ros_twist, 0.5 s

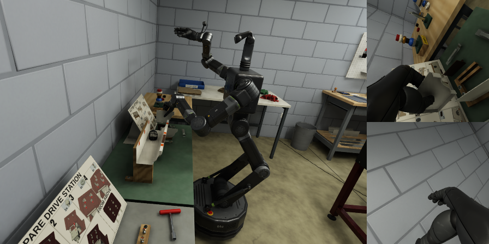R 452 -295 776, 94 30 -15, 34 -87 35, 96, tips 15 -12 123, 21 106 124, 4 106 125, -13 107 122, -28 104 102. L 491 -77 198, 48 -2 -88, -8 100 -6, 0, tips 15 -41 124, 24 -53 125, 6 -53 125, -10 -43 56, -22 -42 51. Base. Camera 372 1330 772, -1 -92 -40, -100 -2 9

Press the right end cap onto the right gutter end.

right_twist: {linear: {x: 0.000, y: 0.000, z: 0.000}, angular: {x: 0.00, y: 0.00, z: 0.00}}
right_gripper: {position: 0.096}
right_thumb: {thumb_x: 0.000, thumb_y: 0.000, thumb_z: 0.000}
right_index: {index_x: 0.000, index_y: 0.000, index_z: 0.000}
right_middle: {middle_x: 0.000, middle_y: 0.000, middle_z: 0.000}
right_ring: {ring_x: 0.000, ring_y: 0.000, ring_z: 0.000}
right_little: {little_x: 0.000, little_y: 0.000, little_z: 0.000}
left_twist: {linear: {x: 0.045, y: 0.191, z: -0.009}, angular: {x: -0.01, y: -0.01, z: 0.04}}
left_gripper: {position: 0.000}
left_thumb: {thumb_x: 0.000, thumb_y: 0.010, thumb_z: 0.006}
left_index: {index_x: 0.003, index_y: -0.005, index_z: 0.002}
left_middle: {middle_x: 0.001, middle_y: -0.004, middle_z: 0.004}
left_ring: {ring_x: 0.000, ring_y: 0.000, ring_z: 0.000}
left_little: {little_x: 0.000, little_y: 0.000, little_z: 0.000}
cmd_vel: {linear: {x: 0.000, y: 0.000}, angular: {z: 0.000}}
